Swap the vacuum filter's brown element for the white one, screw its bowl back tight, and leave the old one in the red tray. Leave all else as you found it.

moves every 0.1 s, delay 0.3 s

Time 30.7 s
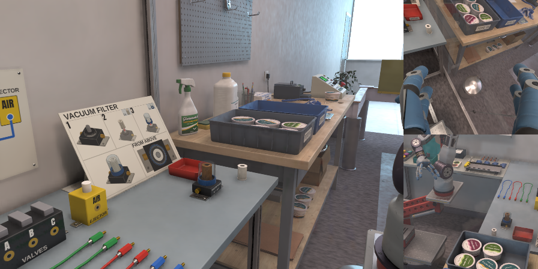C516 R631525432480565573584472547126t518426647i518574647m482574647r482426647e567445346

hold
R498503501498498502500t500504500i500496500m500496500r500504500
R495507503496496505500t500507500i500493500m500493500r500507500
R491512505493494508500t500510500i500490500m500490500r500510500
R487516506490492510500t500510500i500490500m500490500r500510500
R483518508489492512500t500507502i500488503m500488503r500512503
R478519509488492512500t500496500i500501500m500501500r500499500
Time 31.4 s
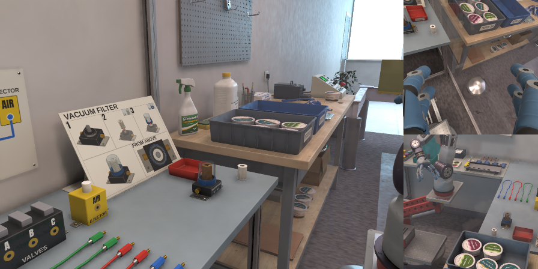C516 R629527432474567570583478552120t518432647i518568647m482568647r482432647e570444347

R473519510487493511500t500497499i500500499m500500499r500500499
R469518512487494508500t500500499
R464516513487495505500t500504499i500501499m500501499r500499499
R459514512488496503500t500517501i500480501m500480501r500520501
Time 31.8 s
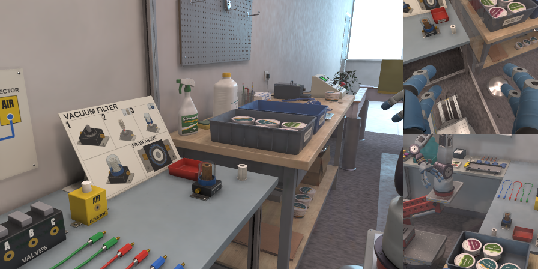C516 R621535435455572554578501563108t518436648i518560648m482560648r482440648e583441351

R456513512489498501500t500502500i500500499m500500499r500500499
R454512513490499501500i500503499m500503499r500497499
R451510514491500501500
R449509514491501501500
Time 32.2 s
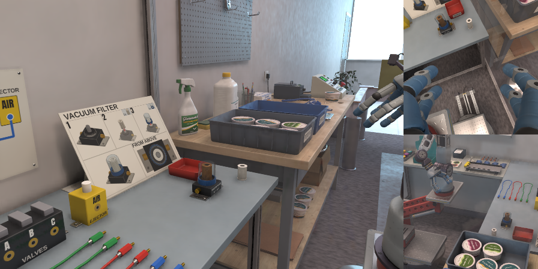C516 R604542440448577537573518566090t518446647i518552648m482552648r482448648e591440354

R448508515491501501500i500501500m500501500
R448508516491502501500
R447508517490502501500
R447507518490502500500
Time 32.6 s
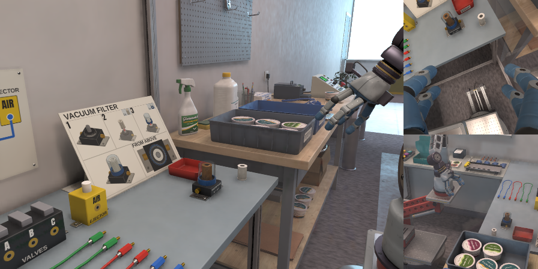C516 R583547445448582525573528562104t518440647i518560646m482560646r482440646e595440355

R447508519491502499500
R447508518491501498500
R448508520492501497500
R450508521492500496500
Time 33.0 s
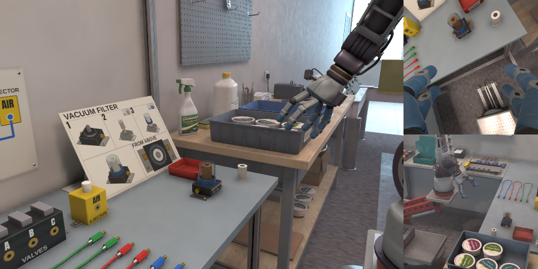C516 R561551452449585514575536556104t518440647i518560646m482560647r482440646e597440366

R451509521493499495500
R452510522494498493500
R454510521496496491500
R457510520497495490500
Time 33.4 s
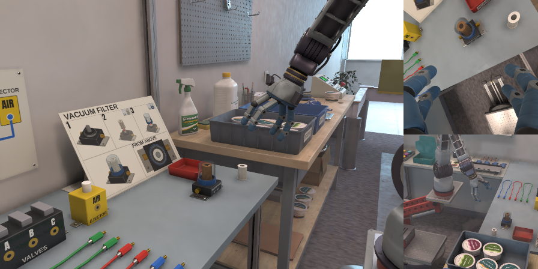C516 R539555460455589503578538551104t518440647i518560647m482560647r482440646e592442383

R460510519499495489500
R463510518500495488500
R466510517501495488500
R469509516502496488500
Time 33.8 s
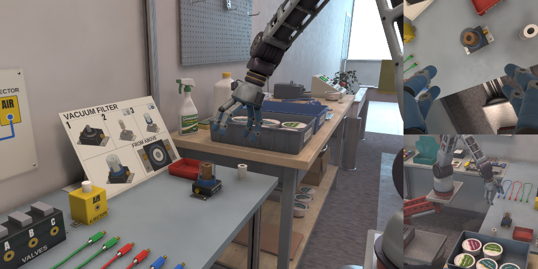C516 R521559468468595495579530553104t518440647i518560647m482560647r482440646e579448399

R473508513503496488500
R476508511504496489500
R481507510504496491500
R486505508503497493500
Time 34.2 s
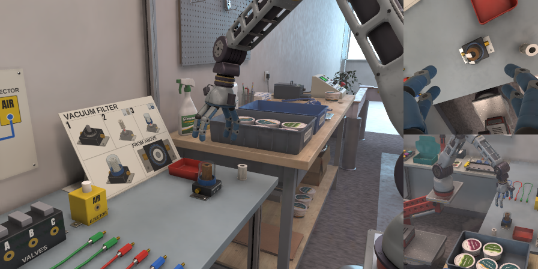C516 R507563475486599495579514559104t518440647i518560647m482560647r482440646e566456409

R491503505502499495500
hold
hold
hold
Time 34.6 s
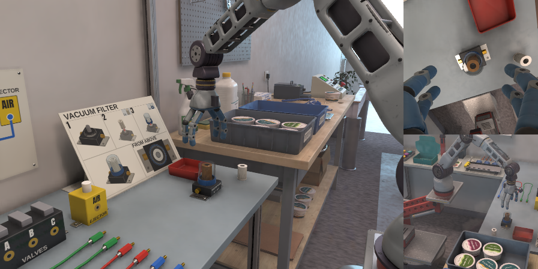C516 R500566479499600499577501564104t518440647i518560647m482560647r482440646e556462413

R500501499t500501500i500499500m500499500r500501500
R502509499t500504500i500496500m500496500r500505500
R504520498t500508500i500492500m500492500r500508500
R505534498t500510500i500490500m500490500r500510500
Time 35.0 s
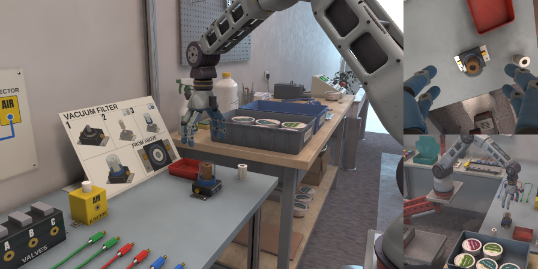C516 R500566479500600500577500563104t518440647i518560647m482560647r482440646e555463414

R506542498500501500500t500509500i500489500m500489500r500511500
R505544499t500506500i500489500m500489500r500511500
R503538499t500504500i500488500m500488500r500512500
R501531499t500505499i500488500m500488500r500512500
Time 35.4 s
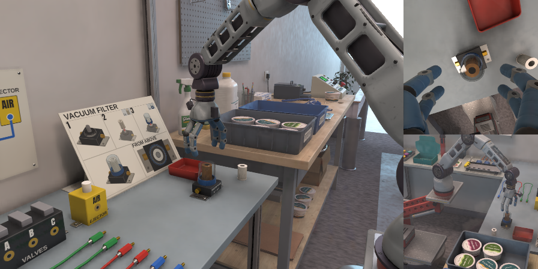C516 R501576479500600500577500563086t518449647i518551646m482551646r482449646e554465415

R500522500t500506499i500488500m500488500r500512500
R500512500t500508500i500488500m500488500r500512500
R501504500t500509500i500488500m500488500r500512500
Rt500510500i500494500m500494500r500506500
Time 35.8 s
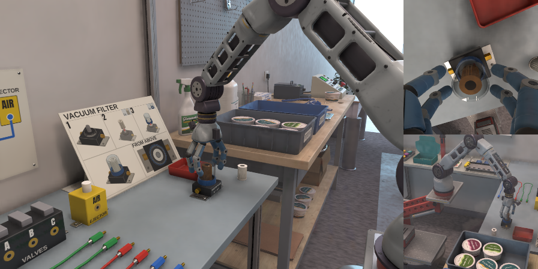C516 R502592478500600500578500563066t518456646i518538646m482538646r482462646e550470420

Rt500510500i500501500m500501500r500499500
Rt500511501i500501500
Rt500504499i500490498m500490498r500510498
Rt500515495i500471490m500471490r500528491
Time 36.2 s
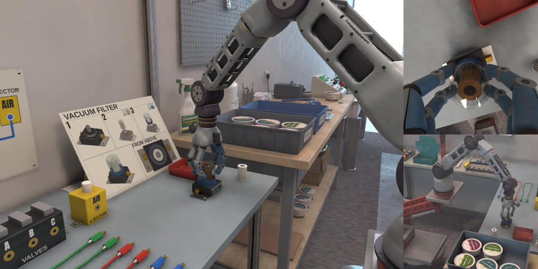C516 R503593478500600500578500563046t518467646i518529647m482529647r482469647e550471421

Rt500526489i500457480m500457480r500542482
Rt500530488i500455477m500456477r500545478
Ri500457478m500457478
hold
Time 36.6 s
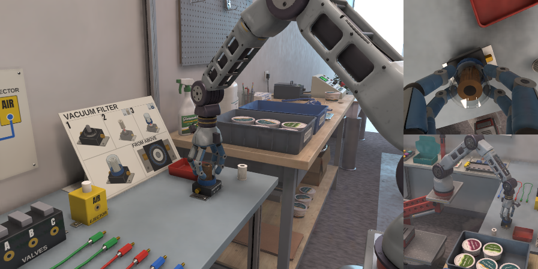C516 R503594478500600500578500563040t519471646i518527646m482527646r482471646e550471421

R499500500500494500500
R499500500500485500500
R499499500500468500500
R499499500501452500500
R499500500501445500500
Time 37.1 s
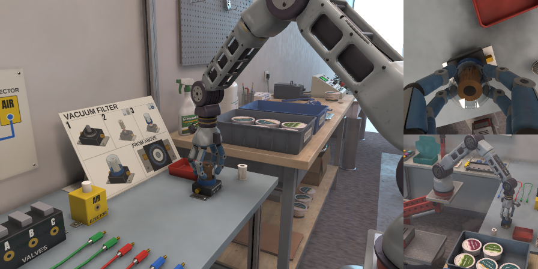C516 R503594478500600500574500567039t520472646i518526646m482526646r482471646e550472421

R499500500500444500500
R499499500500444500500
R499499500500444500500
R499500500500444500500
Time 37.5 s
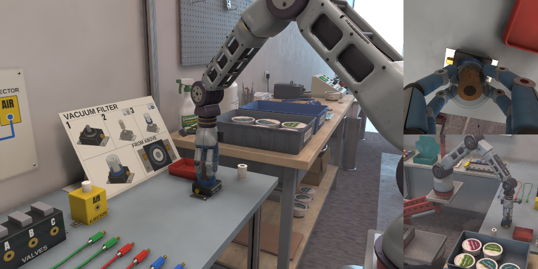C516 R503594478500600500516500599039t520472646i518526646m482526646r482471646e550471421

R499500500500444500500
R499499500501444500500
R499500499501444500500
R499500499500444500500
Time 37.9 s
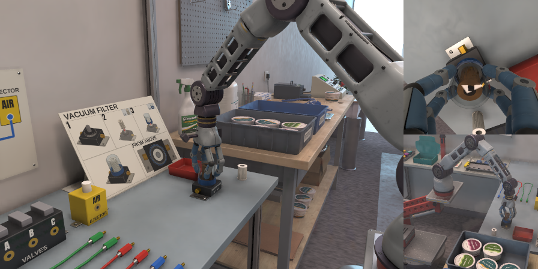C516 R502594478500600500438500579039t520472646i518526646m482526646r482471646e549472421

R499500499500444500500
R499500500500444500500
R499500500500444500500
R500499499500444500500
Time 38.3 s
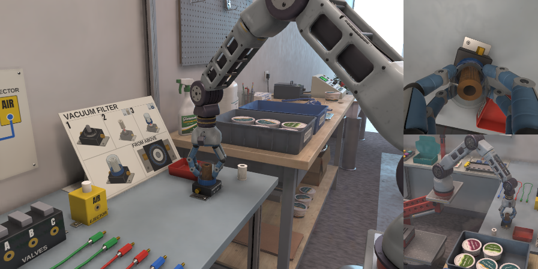C516 R502594478500600500400500509039t520472646i518526646m482526646r482471646e549472421

R500499499501444500500
R500499500500444500500
R500499500500445500500
R500498500500445500500i501457478m501458479r501544478
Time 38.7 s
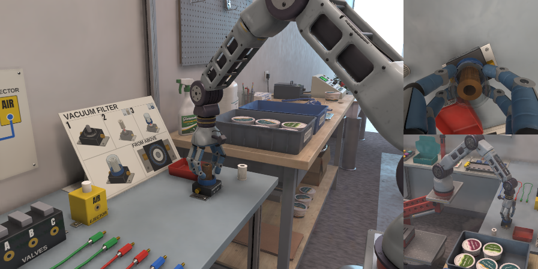C516 R502593478500600500426500433039t520472646i518526646m482526646r482471646e549472421

R500498500500445500500
R500498500500450500500
R500498500500459500500
R500498500500476500500i501457478m501458479r501544478
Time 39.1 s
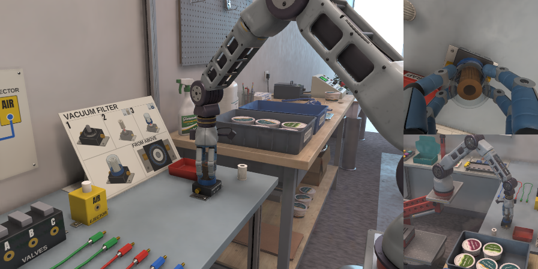C516 R502593478500600500497500400039t520472646i518526646m482526646r482471646e549471421

R499498500500491500500i501457478m501458479r501544478
Ri501457478m501458479r501544478
Ri501457478m501458479r501544478
R500500500500500500500i501457478m501458479r501544478
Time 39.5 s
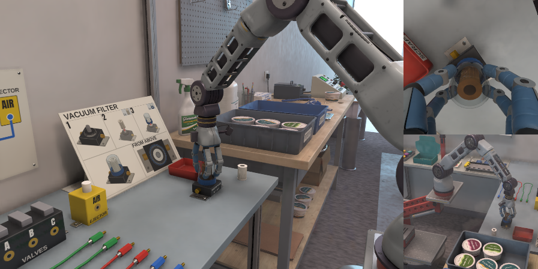C516 R502593478501600500545499411039t520472646i518526646m482526646r482471646e550471421

Ri501457478m502458479r502544478
Ri502457478m502458479r502544478
Rt498528488i502457478m502458479r502544478
R500500500i502457478m502458479r502544478
Ri502457478m502458479r502544478
Ri502457478m502458479r502544478
Ri502457478m502458479r502544478
Rt499527489i502459479m502460480r502542479
R500499500t500514496i501478493m501479493r501522493
R499498500t500499500i500499500m500499500r500500501
Ri500501500m500501500
R499498500r500499500
Rt499500500
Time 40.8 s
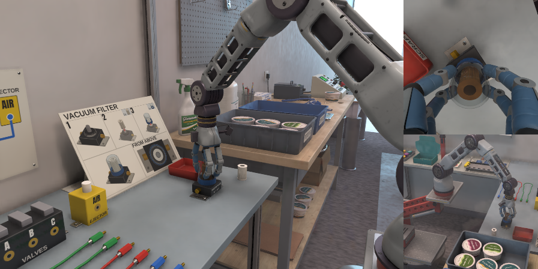C516 R503593478501600500545499411040t519471646i518527646m482526646r482471646e550471421

R500499500500501501500t500499500i500500499m500500499r500499500
R500499500500508501500t500496500i500503500m500503500r500497500
R500500500500520500500r500496500
R500501500500534500500m500502500
R500501501500546500500t500501500i500501500r500499500
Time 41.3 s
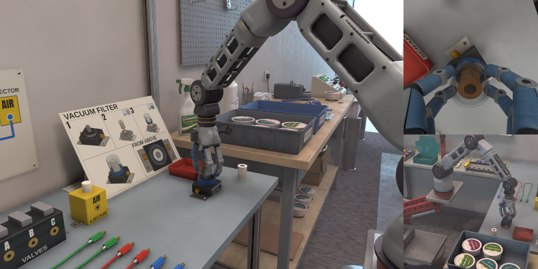C516 R502593478500600500545500411045t519469646i518529647m482529646r482469647e550471421

R501500501500553500500i500503500m500503500
R501501501500556500500t500501500
R501501500500556500500
R500501500500556500500t500499501
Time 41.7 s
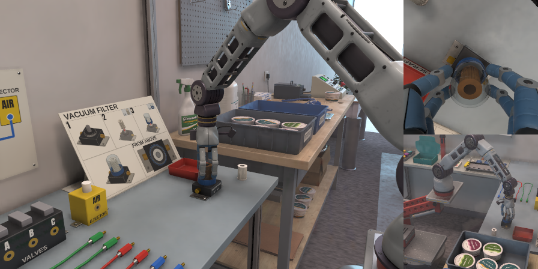C516 R502593478500600500501500400050t519466646i518532647m482531646r482465647e550471421

R500500500499556500500
R500500500499556500500
R500500500500556500500
R500500500500556500500
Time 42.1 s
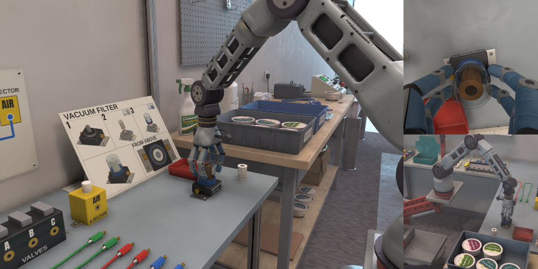C516 R503593478500600500427500431052t519466646i518534647m482534646r482466647e550471421

R500500500500556500500
R500500500500556500500
R500500500500556500500
R500500500500556501500
